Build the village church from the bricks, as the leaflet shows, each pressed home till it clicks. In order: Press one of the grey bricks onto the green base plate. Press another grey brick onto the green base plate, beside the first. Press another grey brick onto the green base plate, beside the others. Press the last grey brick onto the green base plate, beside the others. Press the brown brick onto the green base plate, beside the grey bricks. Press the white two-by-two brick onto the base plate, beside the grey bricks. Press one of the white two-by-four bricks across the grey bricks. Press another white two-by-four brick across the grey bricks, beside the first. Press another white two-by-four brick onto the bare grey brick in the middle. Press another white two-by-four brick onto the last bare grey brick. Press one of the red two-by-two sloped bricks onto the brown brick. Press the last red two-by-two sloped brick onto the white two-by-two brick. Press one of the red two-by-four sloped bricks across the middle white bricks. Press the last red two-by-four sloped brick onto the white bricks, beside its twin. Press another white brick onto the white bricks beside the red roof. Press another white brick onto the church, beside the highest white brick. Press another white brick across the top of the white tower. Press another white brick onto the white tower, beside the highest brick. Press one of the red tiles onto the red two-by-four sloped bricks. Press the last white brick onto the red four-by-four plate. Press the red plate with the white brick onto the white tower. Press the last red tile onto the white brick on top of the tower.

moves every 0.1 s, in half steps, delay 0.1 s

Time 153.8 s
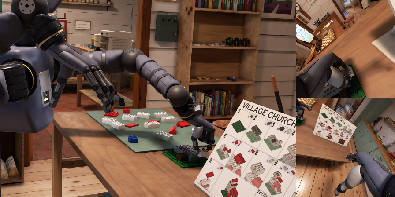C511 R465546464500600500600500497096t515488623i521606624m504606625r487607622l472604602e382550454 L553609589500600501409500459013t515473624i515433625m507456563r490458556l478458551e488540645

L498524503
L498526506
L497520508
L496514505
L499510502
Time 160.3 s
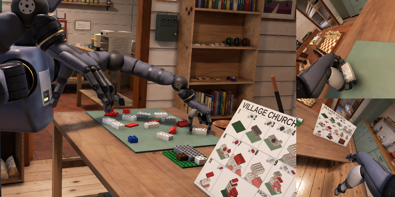C511 R465546464500600500600500497096t515488623i521606624m504606625r487607622l472604602e382550454 L564616685500600500401499516038t515490624i515417625m507456572r490460564l479461558e464548705

L490448470500512500500m500500497r500500497
L484446445500522500500i507546485m500500497l500500498
L477460417500534500500m500500497r500500497l500500498
L471478400500542500500e504492495
L470486391500546500500m500500497r500500497l500499498e511494488
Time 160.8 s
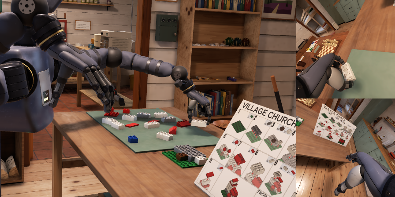C511 R465546464500600500600500497096t515488623i521606624m504606625r487607622l472604602e382550454 L560604674500600500405500532037t515488625i513417625m507456568r491460560l479460555e463544706

L469484389499548502500e516496482
L469484389499548502500m500500497r499499498l500499498e520498477
L468484390499546502500
L468488390499546502500
L468494393498544499500t502455485m500499499r500498499l500499499
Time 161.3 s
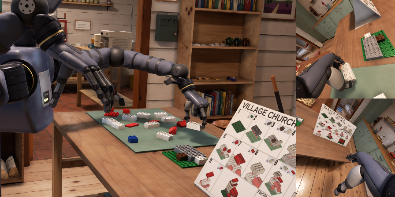C511 R465546464500600500600500497096t515488623i521606624m504606625r487607622l472604602e382550454 L552600644500600501428499569037t516488625i513416625m507456564r490459557l479459552e468543701

L471500400498542499500e528506463
L475506413499536502500e527506461
L483516437499526502500e521510469
L487524460500516500500t502457486i508549485
L493522482500508500500
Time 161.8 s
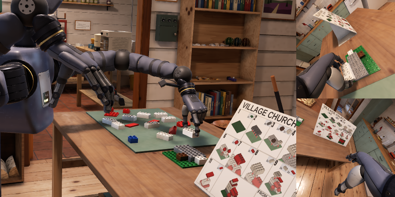C511 R465546463500600500600500497096t515488623i521606624m504606625r487607622l472604602e382550454 L545601619500600500456500590036t515486624i513415625m507455563r490458556l478458551e475545691

L498518496
L502508501
hold
hold
Lt506458487
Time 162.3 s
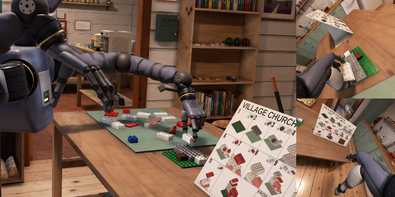C511 R465546464500600500600500497096t515488623i521606624m504606625r487607622l472604602e382550454 L544605617500600500459500591036t511486624i516415625m507455563r490458556l478458551e476547690

hold
hold
Lt507458487
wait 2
L500510503498492503500
L501520506496486505500t507458487
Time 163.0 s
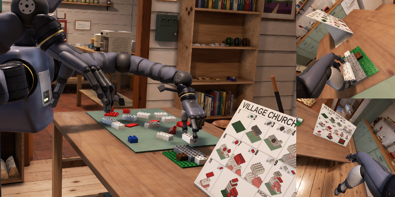C511 R465546464500600500600500497096t515488623i521606624m504606625r487607622l472604602e382550454 L544605617500600500459500591036t513486624i516415625m507455563r490458556l478458551e476547690

L499524504499490504500
L500520500
L501514498
L500510500
L500508500
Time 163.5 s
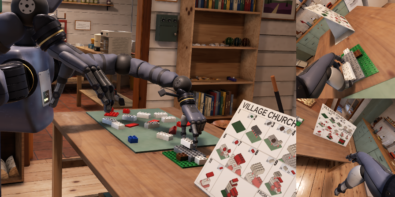C511 R465546464500600500600500497096t515488623i521606624m504606625r487607622l472604602e382550454 L544610618497600499453499588036t516486624i516415625m507455563r490458556l478458551e476549690

L499506502
hold
hold
hold
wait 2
L502498501499504502500
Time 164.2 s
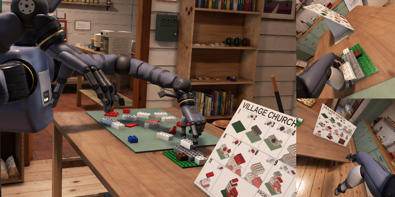C511 R465546464500600500600500497096t515488623i521606624m504606625r487607622l472604602e382550454 L544611618497600499453500588036t516486624i516415625m507455563r490458556l478458551e476550690

L502494501499508502500
L502496501500508500500
L503500500500508500500
L503504500
L500506500
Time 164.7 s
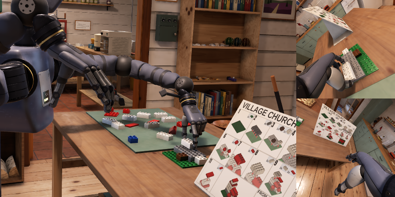C511 R465546464500600500600500497096t515488623i521606624m504606625r487607622l472604602e382550454 L545610618497600499459500591036t516486624i516415625m507455563r490458556l478458551e477551689

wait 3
L500502500
hold
hold
L500512500
L500522500502500501500
L500530500504500501500
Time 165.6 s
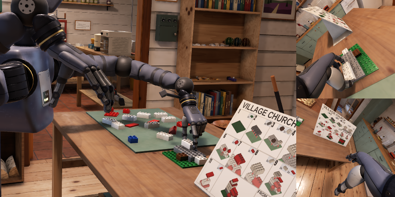C511 R464546464500600500600500497096t515488623i521606624m504606625r487607622l472604602e382550454 L545611618497600499459500591036t516487624i516415625m507455563r490458556l478458551e477552689

L500536500
L500536500505500504500
L500528503t503455486i504547486
L500516503500500503500
L499502504497500500500e497496508
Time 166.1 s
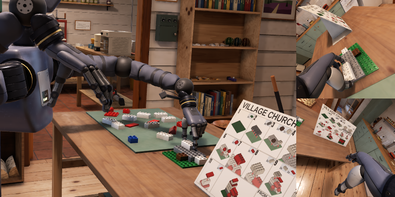C511 R464546464500600500600500497096t515488623i521606624m504606625r487607622l472604602e382550454 L545612618497600501458498591037t516487624i518416625m507455563r490458556l478458551e477552688

L496500502497502500500
hold
hold
Lt508456486i498547485
hold
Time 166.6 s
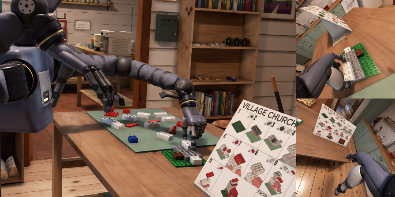C511 R465546464500600500600500497096t515488623i521606624m504606625r487607622l472604602e382550454 L544612618497600499459499591036t513487624i523416625m507455563r490458556l478458551e477551689

Lt507466491i498539490
L502500501t501488499i502513500
L500498500t498500500i506500501
L500498500t497501500i505498501
L502494501t497502500i503497500
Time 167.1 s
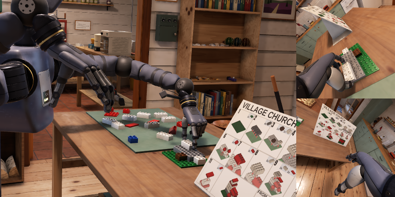C511 R465546464500600500600500497096t515488623i521606624m504606625r487607622l472604602e382550454 L545612618497600499459499591039t515489624i519415625m507455563r490458556l478458551e477551689

L501478506500498497500t498503500i502496500
L502462514501494496500t500514499i498488500m500501505r500500503l500502504
L509458544502484494500t502514500i496487500m500501506r500501504l500501503
L515466576502472497500t502510500i494492500m500500506r500500505l501502506e470472543
L508482602501464498500i495500499m500500506r500500504l500500503e456478557
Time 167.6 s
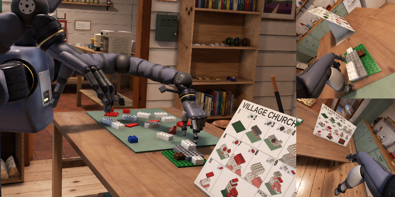C511 R465546463500600500600500497096t515488623i521606624m504606625r487607622l472604602e382550454 L546605622499600500454500589057t513501624i520402626m507456567r490458559l478460554e475548693

L493496615500460500500i497504500m500500505r500500504l500500503e444486568
L461502611500464500500t501499500m500501504r500500502l500500502e426486577
L433502595500472500500r500500502
L416502571500482500500
L414506550500488500500r500501501l500500501
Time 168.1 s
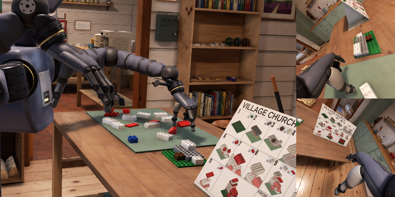C511 R465546464500600500600500497096t515488623i521606624m504606625r487607622l472604602e382550454 L537604652500600500427500568058t515503624i515403626m507457574r490458564l478460558e452544715

L434518530r500501501
L457528517500498503500
L480526507r500501501
L494518501l501501501
hold
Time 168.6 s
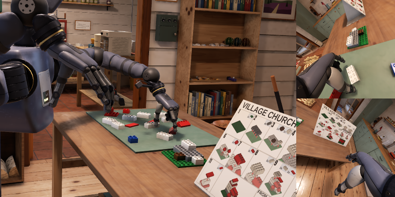C511 R465546464500600500600500497096t515488623i521606624m504606625r487607622l472604602e382550454 L524608658500600500424500565058t515503624i515403626m507457574r490460565l478460559e443546721

hold
hold
L500514500500498500500t500495500i500504500
L500528500
L500532500t500495500i500504500
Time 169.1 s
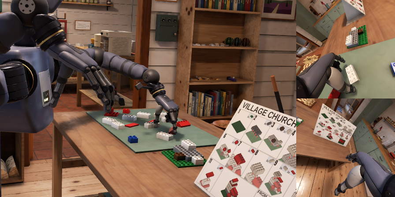C511 R465546464500600500600500497096t515488623i521606624m504606625r487607622l472604602e382550454 L524610658500600500424500565057t515502624i515404626m507457574r490460566l479461560e443546720

L502526501t500495500i500504500e504502498
L499520502t500495500i500504500e505496496
L500510500t500495500i500504500e504498498
Lt500495500i500504500
L500500500t500495500i500504500
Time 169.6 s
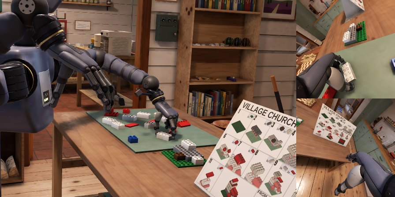C511 R465546464500600500600500497096t515488623i521606624m504606625r487607622l472604602e382550454 L524616658500600500423500564045t515494624i516411626m507457574r490460566l479461560e445547720

Lt500496500i500504500
Lt500496500i500504500
L500496500t500492500i500508500l500500499
L500478497t501474496i501526497m500500498r500500498l500500498
L502458491t503458489i504541490m500500497r500500497l501500497
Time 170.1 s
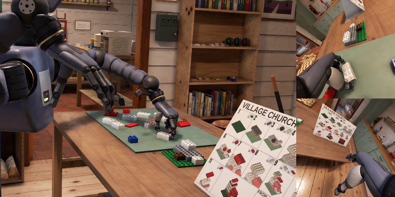C511 R465546464500600500600500497096t515488623i521606624m504606625r487607622l472604602e382550454 L524616658500600500423500564039t515490624i515415626m507457574r490460566l479461559e444547720

L508446473500508500500t504455487i505544487m500500497
L516442447500516500500t504455486i505546486m500500497r500500497l501499497
L525456418500524500500m500500497r500500497
L530470397500530500500i499546485m500500497l500500498e577484445
L530478387500532500500t509456486m500500497r500500497l500500498e584488433
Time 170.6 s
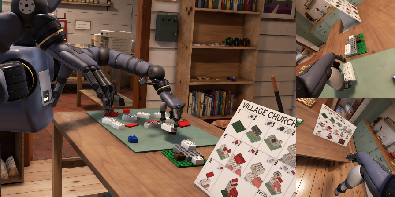C511 R465546464500600500600500497096t515488623i521606624m504606625r487607622l472604602e382550454 L528603644500600500433500574035t512486624i523416626m507457569r490460561l479460555e451544716

L530478387500532500500e576490430
L527488398500530500500m500500497r500499497l500499498e569498429
L526498409500526500500
L518514433498520499500
L510528460498512499500t501455485m500499498r499499499l500499499
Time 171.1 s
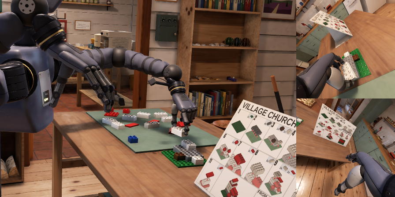C511 R465546463500600500600500497096t515488623i521606624m504606625r487607622l472604602e382550454 L536601616499600500457499590036t519487625i513416625m507457565r491459558l479460553e473543695

L505524484
L501516496t500456485r499499499l500499499
hold
L499504502
Lt500457486m500499499r500499499
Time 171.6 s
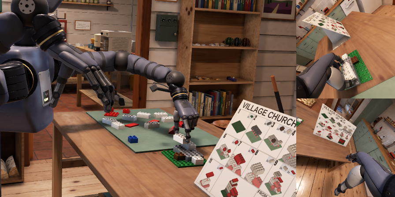C511 R465546464500600500600500497096t515488623i521606624m504606625r487607622l472604602e382550454 L536605613500600500459500591036t517486624i512415625m507456563r490458557l478458552e474546693

hold
hold
hold
hold
L499498504500510500500t501457486i508548486
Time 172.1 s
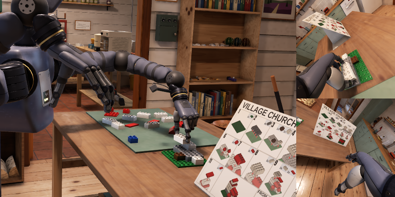C511 R465546464500600500600500497096t515488623i521606624m504606625r487607622l472604602e382550454 L536605613500600500458500591036t516486624i513415625m507455562r490458556l478458551e474546693

L498496509502520501500
L497496508502522501500
L497498508502520501500
hold
L499502502
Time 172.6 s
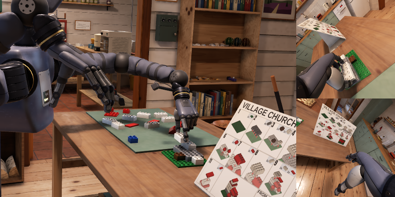C511 R465546464500600500600500497096t515488623i521606624m504606625r487607622l472604602e382550454 L536604615499600501473499596036t514486624i512414625m507455562r490458556l478458551e475548692

hold
hold
L500500500
hold
Lt502458486i508549485
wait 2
L500512500498496503500
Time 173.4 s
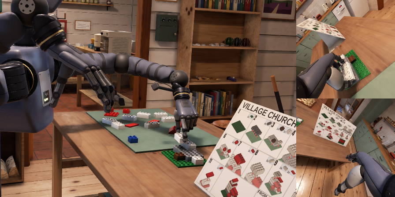C511 R465546464500600500600500497096t515488623i521606624m504606625r487607622l472604602e382550454 L536605615499600501473499596036t511486624i516414625m507455562r490458556l478458551e475548692

L500524500498490506500e500502497
L502526501498492506500t509458487i503548486
L503520502
L503518502
L502520504t508458487i505548486
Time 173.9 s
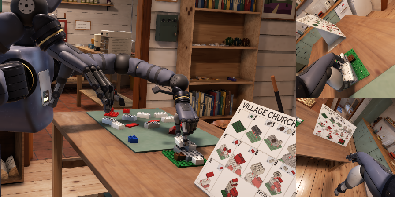C511 R464546463500600500600500497096t515488623i521606624m504606625r487607622l472604602e382550454 L536609615496600500469499595036t511486624i515415625m507455562r490458556l478458551e475550691

L502512501
L500506500
Lt508457486
hold
Lt511457486
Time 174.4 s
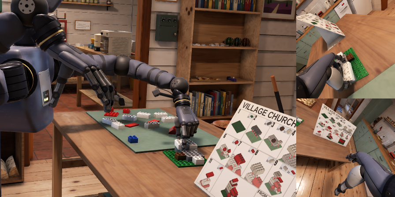C511 R465546464500600500600500497096t515488623i521606624m504606625r487607622l472604602e382550454 L536611615496600499469499595036t510485624i521415626m507455562r490458556l478458551e475551691

hold
Lt511457486
hold
hold
L500500500t508459488i498544488
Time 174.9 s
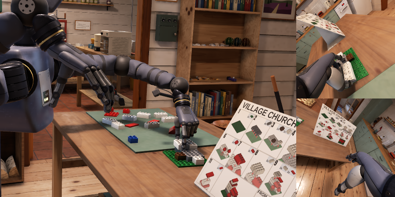C511 R465546464500600500600500497096t515488623i521606624m504606625r487607622l472604602e382550454 L536611615496600499469500595036t515486624i521415626m507455562r490458556l478458551e475551692

L500496500t508461489i498542489
L500494500t507463489i501540490
L500492500t501463490i506538492
Lt498464490i506537492
Lt496465491
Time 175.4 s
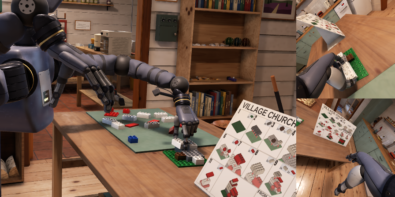C511 R465546464500600500600500497096t515488623i521606624m504606625r487607622l472604602e382550454 L536610615496600499469499595037t523487624i514416625m507455562r490458556l478458551e475550691

Li505536492
Lt497466491
hold
hold
Lt498466492i505536493
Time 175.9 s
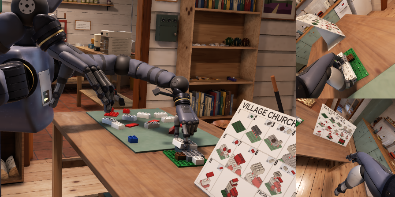C511 R465546464500600500600500497096t515488623i521606624m504606625r487607622l472604602e382550454 L536610615496600499469499595037t519487624i513415625m507455562r490458556l478458551e475550691

hold
hold
Lt499468492i504534493
L500502500t500469493i503533494
Li503532494
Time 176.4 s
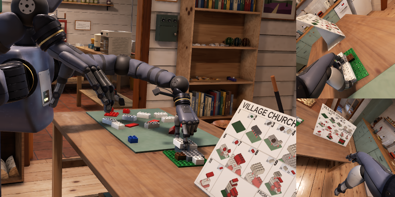C511 R465546464500600500600500497096t515488623i521606624m504606625r487607622l472604602e382550454 L536610615496600499469499595037t515487624i515416625m507455562r490458556l478458551e475550691

Lt501471494i503531495
hold
Li503530495
Lt502472494
hold
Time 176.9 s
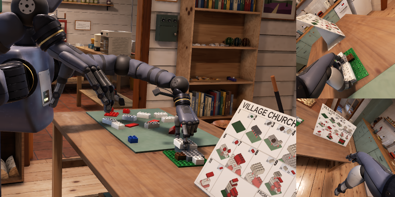C511 R465546464500600500600500497096t515488623i521606624m504606625r487607622l472604602e382550454 L536610615496600499469499595037t514487624i515415625m507455562r490458556l478458551e475550691

hold
L502500501
L504500501
L506500502
L506502502
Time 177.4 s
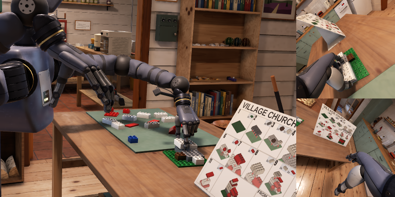C511 R465546464500600500600500497096t515488623i521606624m504606625r487607622l472604602e382550454 L537610615496600499469499595037t514488624i515415625m507455562r490458556l478458551e475551691

L504506501
L500508500
hold
hold
hold
hold
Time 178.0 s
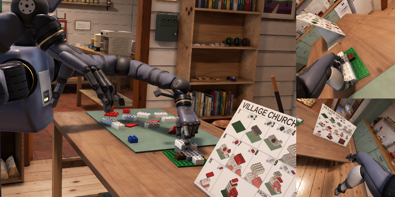C511 R465546464500600500600500497096t515488623i521606624m504606625r487607622l472604602e382550454 L538611616496600499469499595037t514488624i514415625m507455562r490458556l478458551e476551691

hold
L500512500t503461489i505541489m500500501
L500522500503500500500t504456487i506546487r500499500
L500530500504500501500t505453485i506548485
L500536500505500504500t505452484
L502536501505500504500
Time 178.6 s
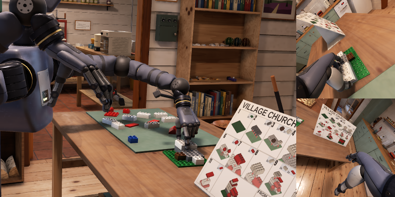C511 R464546464500600500600500497096t515488623i521606624m504606625r487607622l472604602e382550454 L538612615496600500469498595037t514488624i514416625m507455563r490457556l478458551e476552690

L500530503505500504500i507547486
L500518503500500503500
L499504502499500502500
L499502502499500502500
L500502500
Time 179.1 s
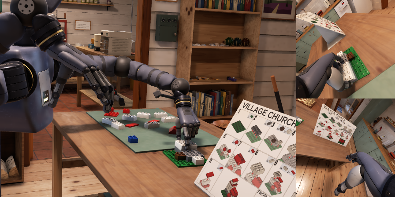C511 R465546464500600500600500497096t515488623i521606624m504606625r487607622l472604602e382550454 L538612616496600500469499595037t514487624i514415625m507455563r490457556l478458551e476552691

hold
hold
L500500500t505456486i506546487m500500499
Lt504460489i505542490
Lt504463490i506539491
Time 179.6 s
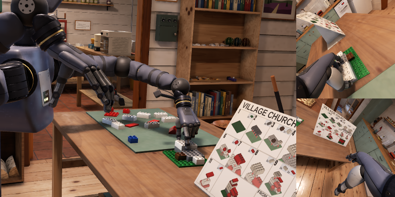C511 R465546464500600500600500497096t515488623i521606624m504606625r487607622l472604602e382550454 L537612616495600500469499595037t514487624i513415624m507455563r490457556l478458551e476552691

Lt503465491i506537492
Lt502466492i504535493
Lt502467493i504534494
Lt502468493
L500500500i504533494
hold
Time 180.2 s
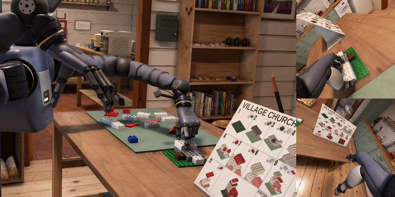C511 R465546464500600500600500497096t515488623i521606624m504606625r487607622l472604602e382550454 L538612616496600500469499595038t515488624i515416625m507455562r490457556l478458551e476552691

Lt502469493i503532494
L500502500t502463491i503536492m500500501
L500508500501500498500t503454485i505546486
L500518500502500497500t504453484i506547485e501498498
L498528499504502498500t504452484
L497536500507502498500i502548485
L500536503507500498500
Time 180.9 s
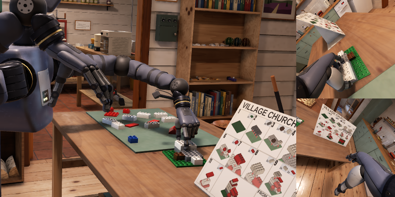C511 R464546464500600500600500497096t515488623i521606624m504606625r487607622l472604602e382550454 L537612615498600501469499595037t513487624i516416624m507455563r490457556l478458551e476551691

L502534504m500500499
L505518504501500506500
L505504506496500509500
L505500504497498508500
hold
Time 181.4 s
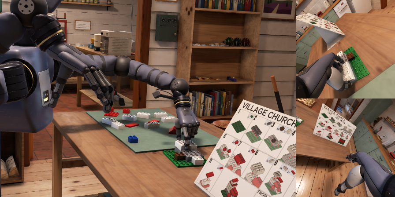C511 R465546464500600500600500497096t515488623i521606624m504606625r487607622l472604602e382550454 L538612616496600500469499595036t513486624i513415624m507455562r490457556l478458551e476552691

hold
hold
hold
hold
L502500501t505459488i507544489
Lt504462490i507541491
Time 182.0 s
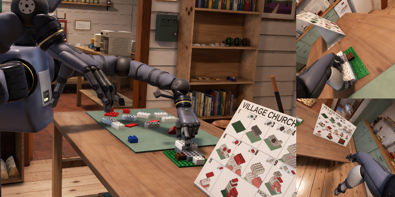C511 R465546464500600500600500497096t515488623i521606624m504606625r487607622l472604602e382550454 L538612616496600500469499595037t513486624i513415624m507455562r490457556l478458551e476552691

L500498500t503464491i506538492
Lt502466492i505537493
Lt502467492i502535493
Lt503467493i503534494
Lt504468493i503533494
Li503532494
